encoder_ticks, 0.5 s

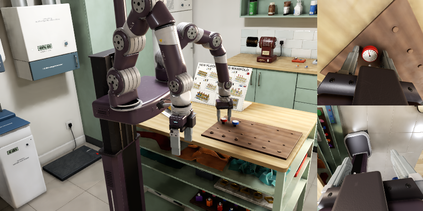R joints 13 19 10 133 0 18 -13, 330 -248 269, 0 0 -100, 0 -100 0, 94. L joints 55 45 54 68 0 13 63, 269 485 43, 0 0 -100, 89 46 0, 52. Torso joints 904. Base. Camera 693 -1024 759, -46 81 -37, 88 48 -6
2192,2267,2160,3561,2049,2252,1904,94,2672,2555,2662,2822,2049,2198,2759,52,904,0,0,2048

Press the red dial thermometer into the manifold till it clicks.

2191,2267,2160,3561,2048,2253,1904,94,2671,2555,2662,2823,2039,2195,2772,0,904,0,0,2048
